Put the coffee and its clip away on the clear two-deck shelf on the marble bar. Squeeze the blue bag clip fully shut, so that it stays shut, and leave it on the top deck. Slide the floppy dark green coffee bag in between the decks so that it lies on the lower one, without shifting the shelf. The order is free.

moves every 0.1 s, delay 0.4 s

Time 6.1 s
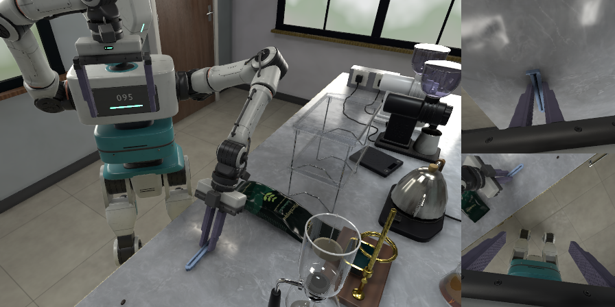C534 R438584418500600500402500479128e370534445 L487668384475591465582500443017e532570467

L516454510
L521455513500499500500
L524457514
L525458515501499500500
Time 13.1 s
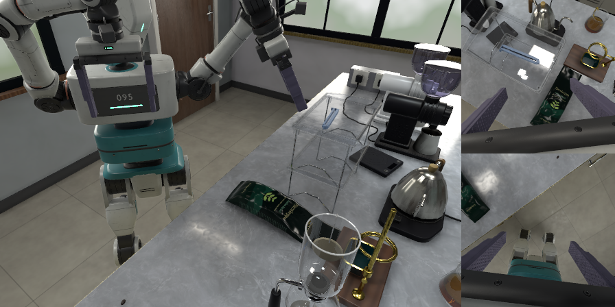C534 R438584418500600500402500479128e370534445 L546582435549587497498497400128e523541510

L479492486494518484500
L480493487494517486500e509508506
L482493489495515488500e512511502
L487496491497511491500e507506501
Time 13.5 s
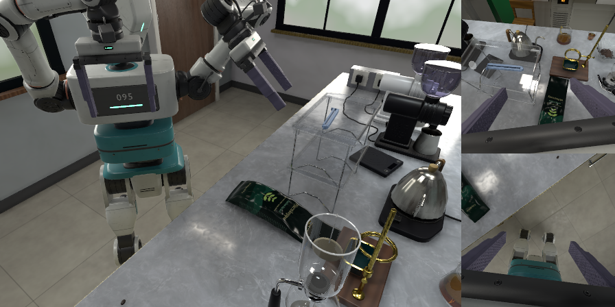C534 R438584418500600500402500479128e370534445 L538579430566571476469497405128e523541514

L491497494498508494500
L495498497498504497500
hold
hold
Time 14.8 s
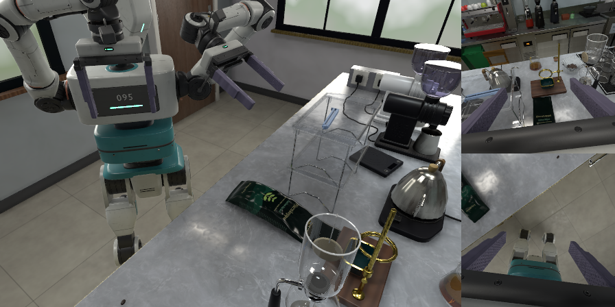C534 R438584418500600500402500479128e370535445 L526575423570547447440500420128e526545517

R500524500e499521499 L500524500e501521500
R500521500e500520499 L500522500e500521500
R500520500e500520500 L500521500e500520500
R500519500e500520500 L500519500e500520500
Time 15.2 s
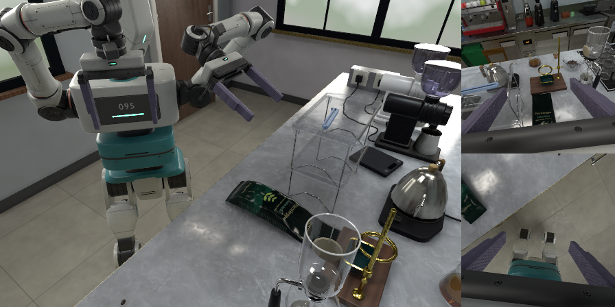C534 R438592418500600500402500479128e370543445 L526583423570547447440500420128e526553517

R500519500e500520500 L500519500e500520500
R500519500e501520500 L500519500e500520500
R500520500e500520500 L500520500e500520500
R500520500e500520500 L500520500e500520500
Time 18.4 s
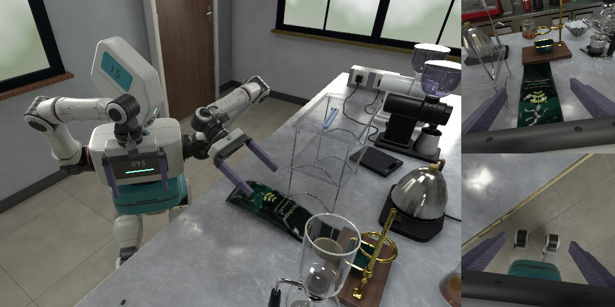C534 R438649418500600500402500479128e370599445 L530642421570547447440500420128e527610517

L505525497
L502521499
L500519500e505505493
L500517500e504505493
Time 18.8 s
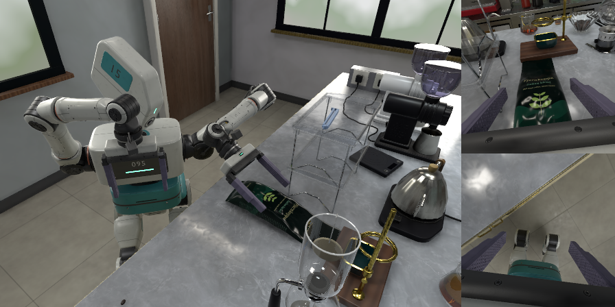C534 R438649418500600500402500479128e370599445 L538654416570547446439500421128e533616515

L500515500e503504495
L500509501
hold
L500500500
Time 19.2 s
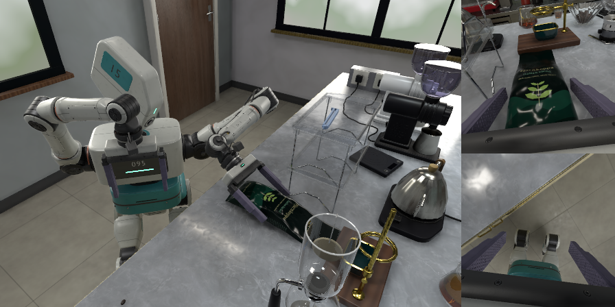C534 R438649418500600500402500479128e370599445 L539663416570547446439500421128e535619513

hold
hold
hold
hold
hold
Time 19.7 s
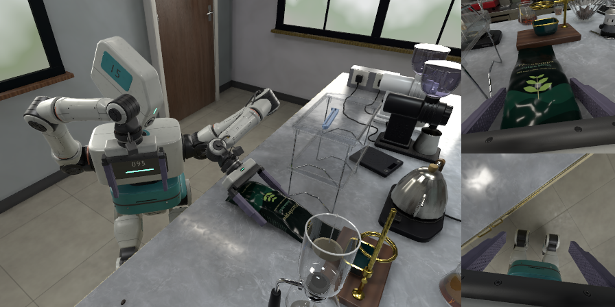C534 R438649418500600500402500479128e370599445 L539666416570547446439500421128e536620511

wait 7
L500500500500500499460
L500499500500500499460
L500499500500500500460
L500499500
L500499500500500500460
L500499500501500500490
L500501500501500501490
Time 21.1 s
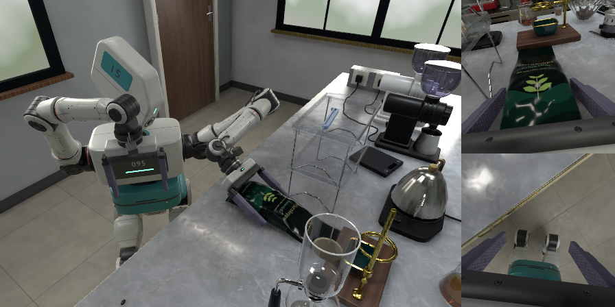C534 R438649418500600500402500479128e370599445 L539666416570547446439500421128e536619511

L500500500500500500490
L500500500500500500490
L500500500500500500490
L500500500500500500490
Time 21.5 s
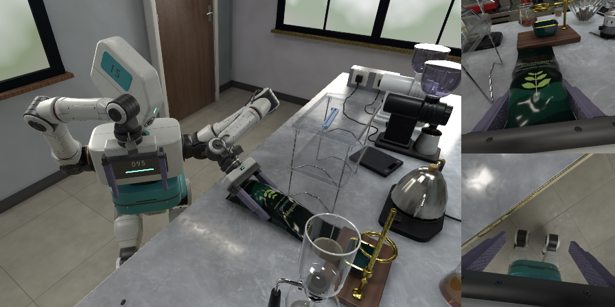C534 R438649418500600500402500479128e370599445 L539665416570547446439500421089e536619511

L500502500500500500490
L500502500500500500490
L500502500500500500490
L500501500500500501490
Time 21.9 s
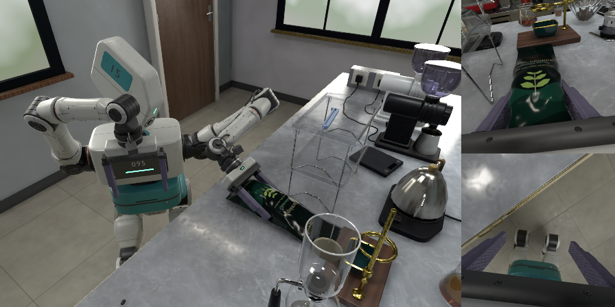C534 R438649418500600500402500479128e370599445 L539665416570547446439500421079e536619512

L500501500501500501490
L501504500501500500490
L501503500500500500490
L500505501501500501490
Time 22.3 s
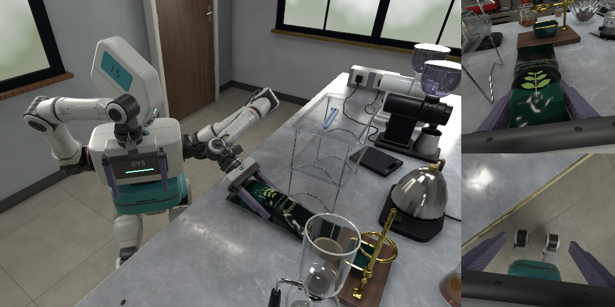C534 R438649418500600500402500479128e370599445 L539665416570546446439500421077e535619511

L501505500501500501490
L501505500501500501490
L501505500501500501490
L501505501501500501490
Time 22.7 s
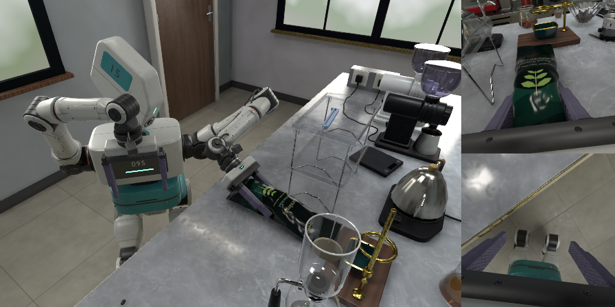C534 R438649418500600500402500479128e370599445 L538664416571546446439500421064e535619512

hold
hold
hold
hold
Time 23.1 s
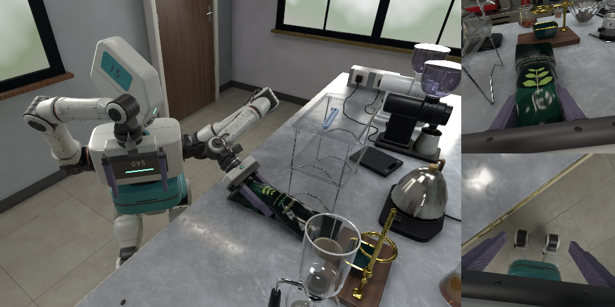C534 R438649418500600500402500479128e370599445 L538664416570546446439500421056e535619512

L501505500501500500495
L500504499
L500504499501500500495
L500503500
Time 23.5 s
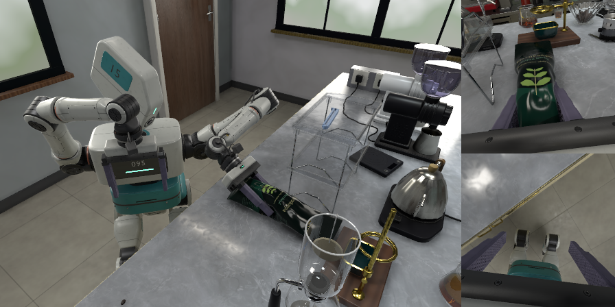C534 R438649418500600500402500479128e370599445 L539664416570546446439500421050e536619512

L496500502501500500495
L491497503500501500500
L485489505499502498500
L481480506498502497495
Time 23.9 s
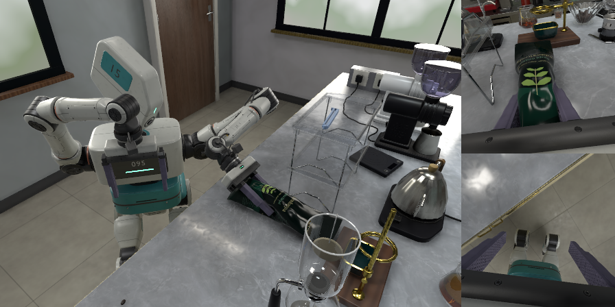C534 R438649418500600500402500479128e370599445 L538664416570546446439500421046e535619512

L477471507496502495495
L475465509495503494500
L475462511494503494495e487488511
L475463512494503494500
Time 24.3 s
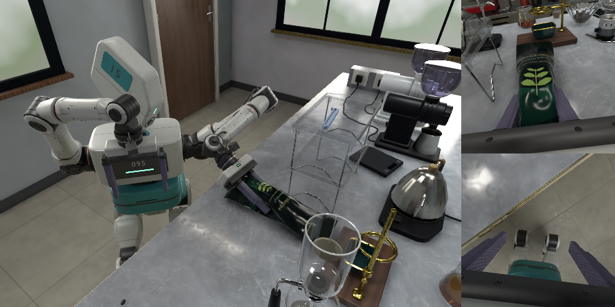C534 R438649418500600500402500479128e370599445 L535662418570546445438500421042e534617512

L476464514495504494500
L477464517495505494500
L478466521497505497495
L480469524499505499500
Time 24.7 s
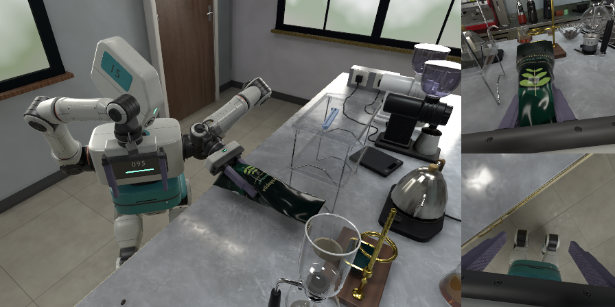C534 R438649418500600500402500479128e370599445 L526650421571537440435500424038e528611516

L482474529500506500505
L483481533500506500500e508517523
L485489537500505500505
L489497540501503501500
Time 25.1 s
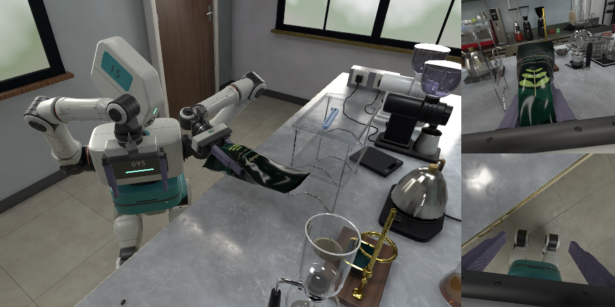C534 R438649418500600500402500479128e370599445 L514633429569526432430500429037e523609525

L495500542501500501500
L500500542501498501505e498518527
L505500537501495501500e492516531
L508500531501494501500e488513527
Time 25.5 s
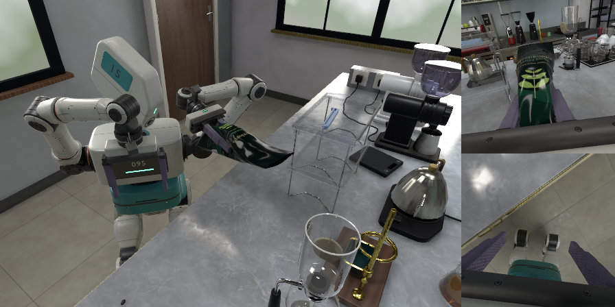C534 R438649418500600500402500479128e370599445 L507624443563525426424500435036e526616536

L509500522501494500505e491510520
L507500515501495500500e494505512
L504500508501497501505e497502506
L501500502500499500505
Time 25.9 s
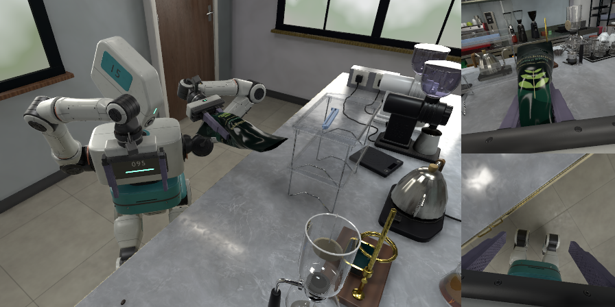C534 R438649418500600500402500479128e370599445 L506624459563526427424500435035e526624547

L500499500500500500505
L500499500500500500505
L500499500500500500505
hold
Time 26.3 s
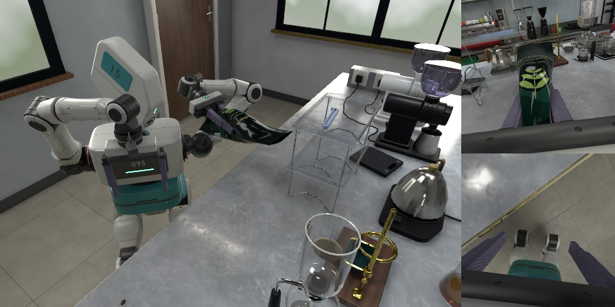C534 R438649418500600500402500479128e370599445 L509624468568528433430500429032e523627553

L500499500500500500505
hold
hold
hold
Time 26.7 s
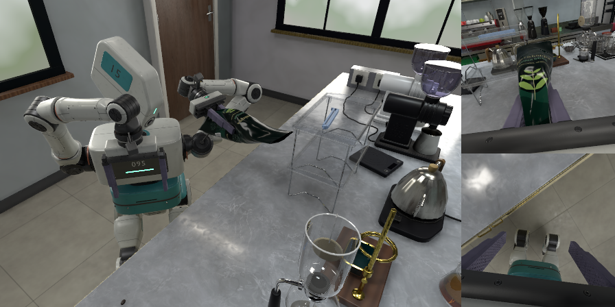C534 R438649418500600500402500479128e370599445 L509624468568528433430500429029e523627554

L499500500500500500505
hold
hold
hold
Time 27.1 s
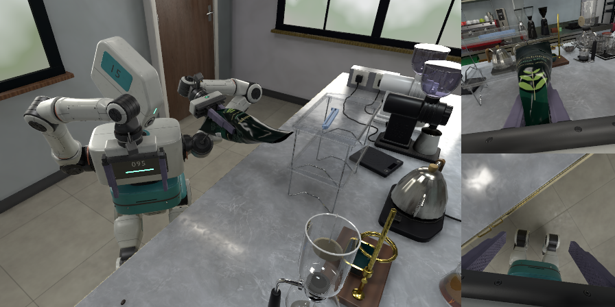C534 R438649418500600500402500479128e370599445 L509624468569528433430500429028e523627553

hold
hold
L500499500
hold
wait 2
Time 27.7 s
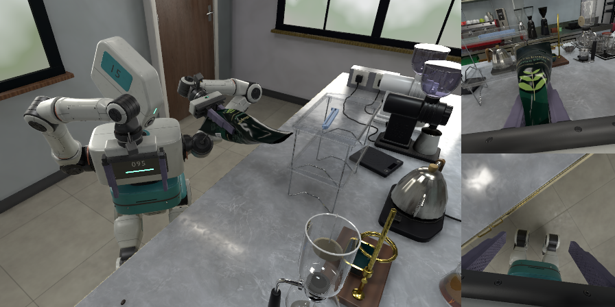C534 R438649418500600500402500479128e370599445 L509625468569528433430500429028e523627554

hold
hold
hold
hold
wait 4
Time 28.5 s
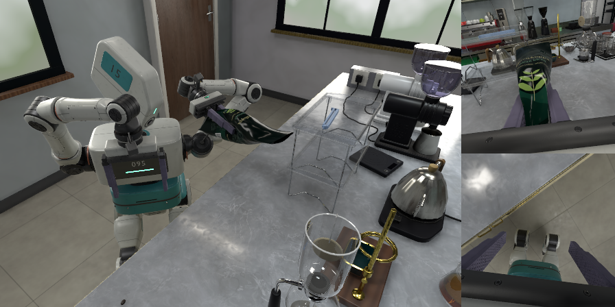C534 R438649418500600500402500479128e370599445 L509624468569528433430500429027e523627554

hold
hold
hold
hold
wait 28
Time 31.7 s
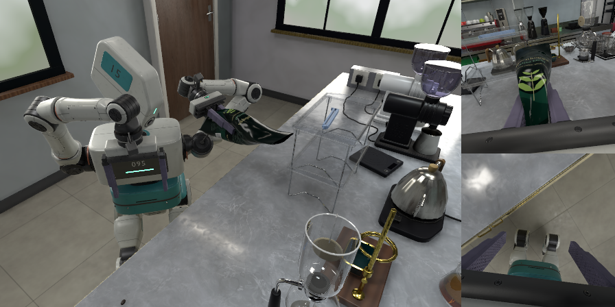C534 R438649418500600500402500479128e370599445 L509624468569528433430500429027e523627554

hold
hold
hold
hold
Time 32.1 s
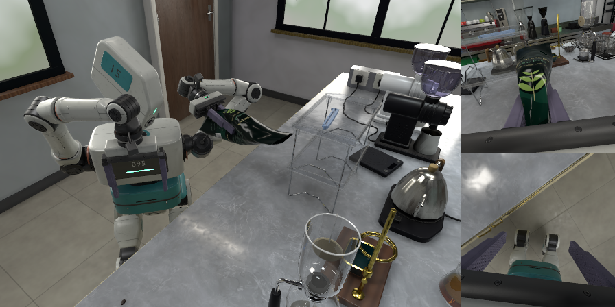C534 R438649418500600500402500479128e370599445 L509624468569528433430500429027e523627553

hold
hold
hold
hold
hold
L500499500500500500505
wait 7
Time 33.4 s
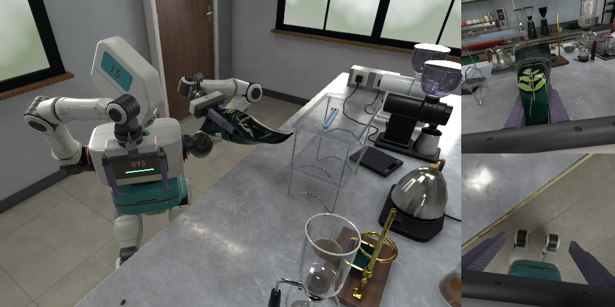C534 R438649418500600500402500479128e370599445 L509624468569528433430500429027e523627553

hold
hold
hold
hold
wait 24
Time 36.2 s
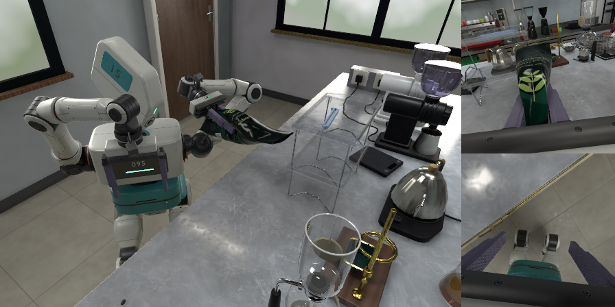C534 R438649418500600500402500479128e370599445 L509624468569528433430500429027e523627553

hold
hold
hold
hold
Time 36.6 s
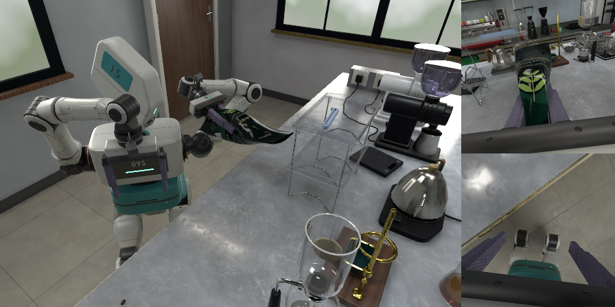C534 R438649418500600500402500479128e370599445 L509624468569528433430500429027e523627553

hold
hold
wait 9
L499499501500500500505
hold
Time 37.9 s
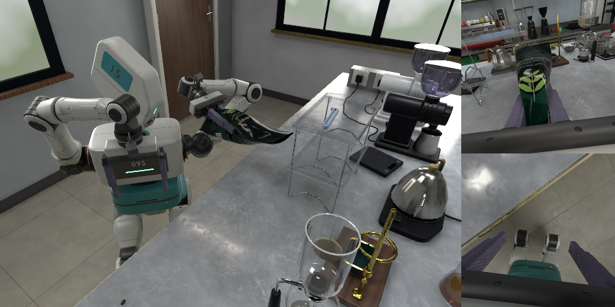C534 R438649418500600500402500479128e370599445 L509624468569528433430500429027e523627553

hold
hold
hold
hold
L503499505500499500500
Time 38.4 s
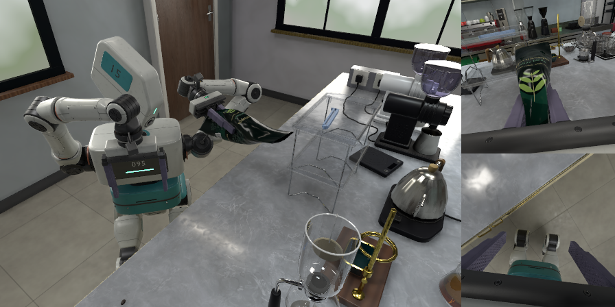C534 R438649418500600500402500479128e370599445 L509624468569528433430500429026e523627554

L507498511500497500500e498507508
L513498516500494501500e494509513
L519497519500491501500e492510515
L528498518500489500500e493512514
L536499514501487500500e493510513
L540500505501488501500e493506510
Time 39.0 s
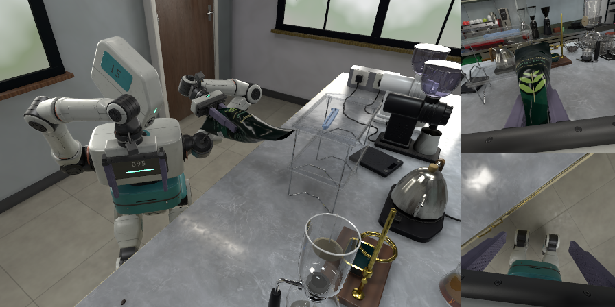C534 R438649418500600500402500479128e370599445 L512624471570528435432500427026e523629555

L541500496501489501500e497500503
L541500489500490500500e504496494
L539500484500492499500e502492493
L537499481500493499500e497487495
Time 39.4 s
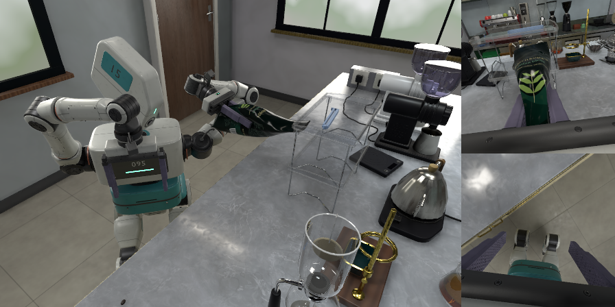C534 R438649418500600500402500479128e370599445 L525624478580529447445500416026e521634561

L536498480500493500500e499484490
L536499477500494500500
L536499476500494499505
L535499478499493499500
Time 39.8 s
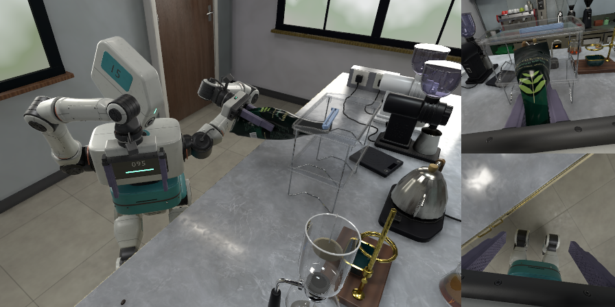C534 R438649418500600500402500479128e370599445 L543624473586530459457500410026e521633560

L535499478499493500500e512488475
L534500480500494500500e513491474
L533501483500493500500
L529500488500493499500
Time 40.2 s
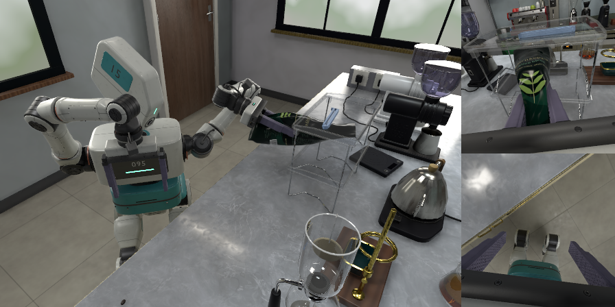C534 R438649418500600500402500479128e370599445 L559624463590531468466500406026e522626554

L526501491500493499500
L524503494500493501500
L523504496500493502500
L515507498500496505500
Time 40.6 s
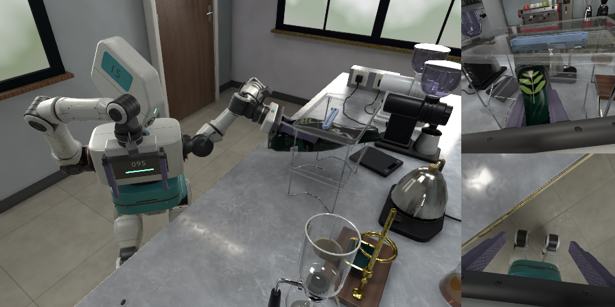C534 R438649418500600500402500479128e370599445 L574624456592532478477500403026e526621543

L506510499501498507500
L500511500501499506500
L499512499500500504500
L500509500500500502505
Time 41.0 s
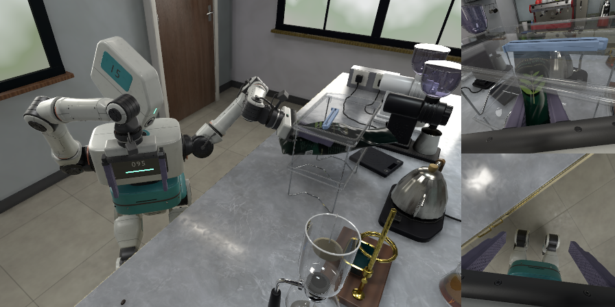C534 R438649418500600500402500479128e370599445 L584626453593534488487500401026e528617535

L500507500
L500505499
hold
L500503499500500500505
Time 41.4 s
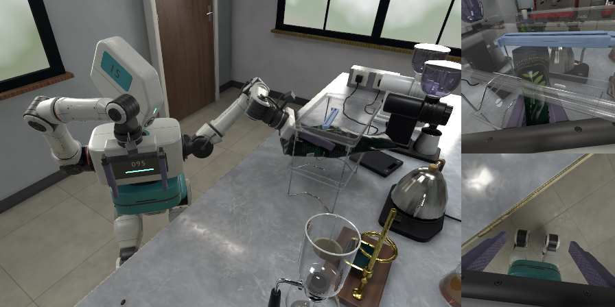C534 R438649418500600500402500479128e370599445 L584629453590541489488500401025e529618534

L500503500
L500503500500501500505
hold
L500503499500500500505
L500503499
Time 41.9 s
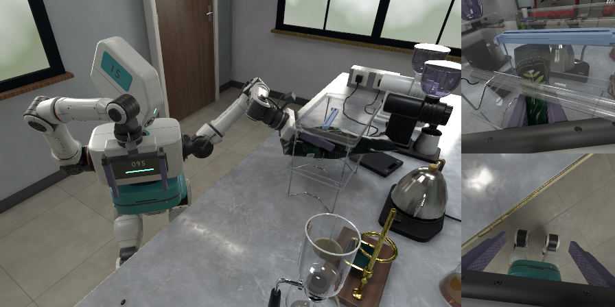C534 R438649418500600500402500479128e370599445 L584630453590542489488500401023e529618534

hold
hold
L500502500500500499505
hold
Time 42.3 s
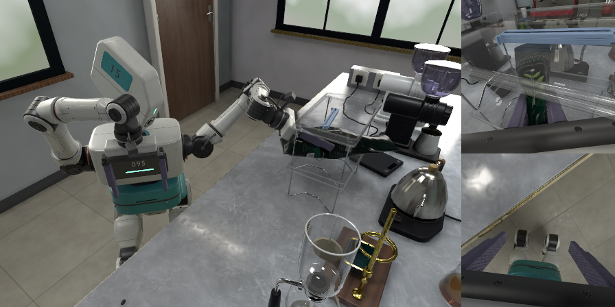C534 R438649418500600500402500479128e370599445 L584630453590543489488499401022e529618534

L500500500500500500500
L501501500500500500505
hold
L500501500
hold
L500500500
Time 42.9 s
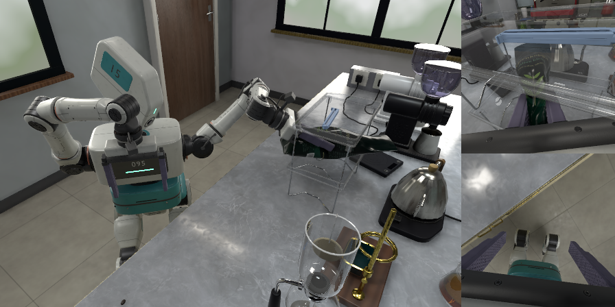C534 R438649418500600500402500479128e370599445 L584630453590543489488499401021e529618534

hold
L500500500500500500505
hold
L500500500500500500540
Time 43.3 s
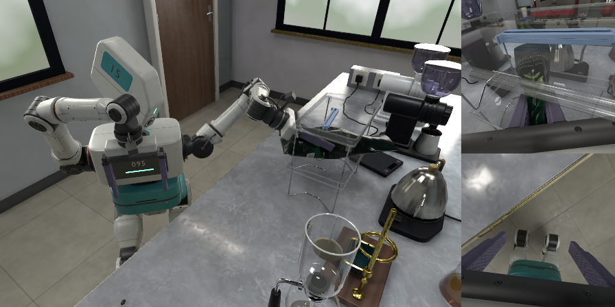C534 R438649418500600500402500479128e370599445 L584630453590543489488499401020e529618534

L501500500500500500540
L501500500500500500540
L500500500500500499540
L500500500500500499540
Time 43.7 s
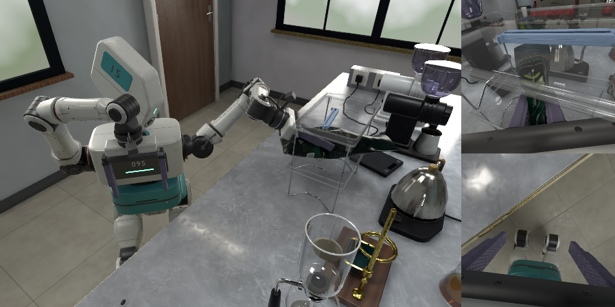C534 R438649418500600500402500479128e370599445 L584630453590543489488499401020e529618534

L500500500500500500535
hold
hold
hold
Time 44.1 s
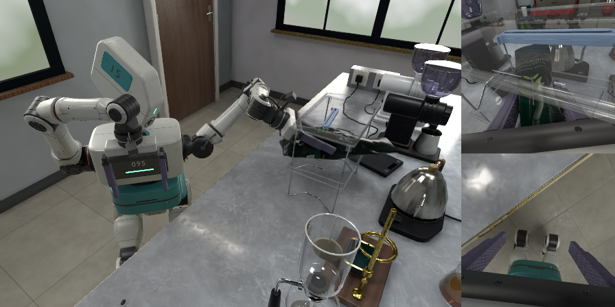C534 R438649418500600500402500479128e370599445 L585630453590543489488499401059e529618534

hold
L499499500
L494495500500500497500
L488490501500500494500
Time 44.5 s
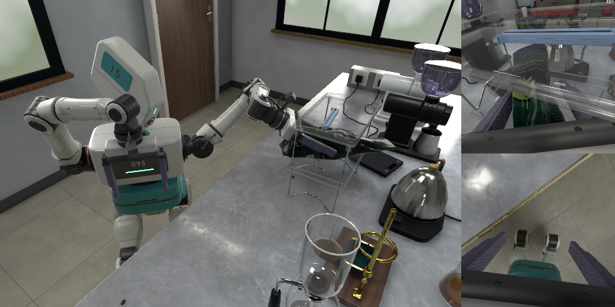C534 R438649418500600500402500479128e370599445 L585630453590543489488499401087e529618534

L480486504500501493500
L474484508500503494500
L466486513500506496500
L460490518500509498500
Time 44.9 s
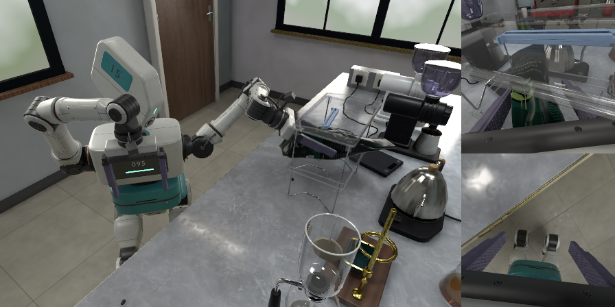C534 R438649418500600500402500479128e370599445 L584629453590541489488499401094e528617534

L456494522500510499500
L453496523500511500500
L452496523500512500500
L452496524500511500500
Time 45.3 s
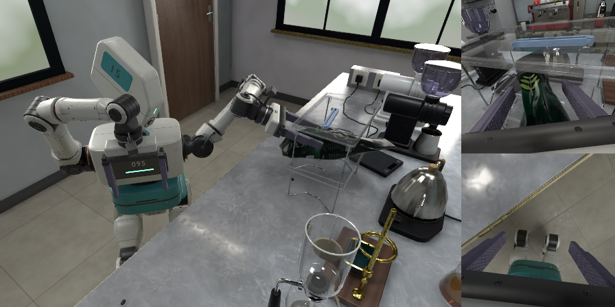C534 R438649418500600500402500479128e370599445 L572623457593533484483500401094e524616540

L454496523500511500500
L456496522500511501500
L464497518500509501500
L475498512501506501500
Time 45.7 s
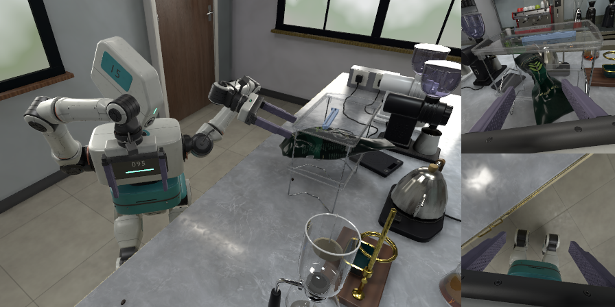C534 R438649418500600500402500479128e370599445 L552621467590531469467500406094e521624553

L487499505
L496500502
L500500500500500500500
L500500500
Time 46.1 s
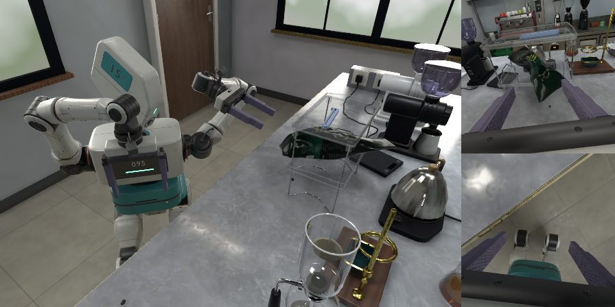C534 R438649418500600500402500479128e370599445 L535619475585530456454500411094e518630561

hold
hold
hold
hold
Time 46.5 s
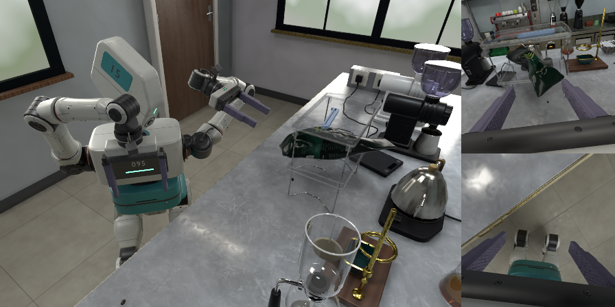C534 R438649418500600500402500479128e370599445 L530619478583531453451501413094e517631562

hold
hold
hold
hold
